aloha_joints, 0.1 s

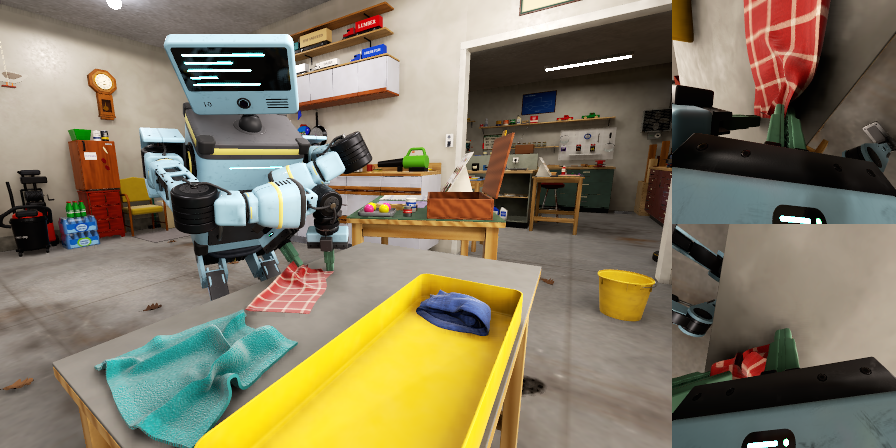R joints 106 0 -87 86 86 -82 -57, 408 120 15, -23 19 -96, 63 78 0, 0. L joints 130 -5 -117 123 66 -100 71, 374 31 32, 53 31 -79, -68 -40 -61, 2. Torso joints 294. Base. Camera 1165 -348 302, -83 54 -18, 55 84 -2
[2.264, -0.082, -2.045, 2.141, 1.159, -1.740, 1.241, 0.02, 1.852, 0.001, -1.521, 1.495, 1.500, -1.427, -0.992, 0.00, 0.294, 0.000, 0.000, 0.000]

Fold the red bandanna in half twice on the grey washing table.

[2.264, -0.081, -2.046, 2.139, 1.157, -1.738, 1.239, 0.05, 1.849, 0.000, -1.523, 1.495, 1.500, -1.429, -0.989, 0.01, 0.294, 0.000, 0.000, 0.000]
